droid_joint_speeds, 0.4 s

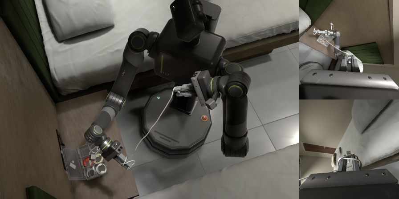R joints 40 8 86 71 -85 -164, 621 -29 497, 20 91 -36, 32 -41 -85, 14. L joints 95 34 104 -75 108 87, 398 81 921, 19 -81 -56, -31 -59 75, 10. Torso joints 628. Camera 894 205 1843, -41 -20 -89, -45 89 1

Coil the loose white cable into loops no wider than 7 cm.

[0.01, 0.01, -0.03, 0.02, 0.01, -0.02, 1.00, -0.01, 0.03, -0.02, 0.02, 0.01, 0.81, 1.00, 0.000]
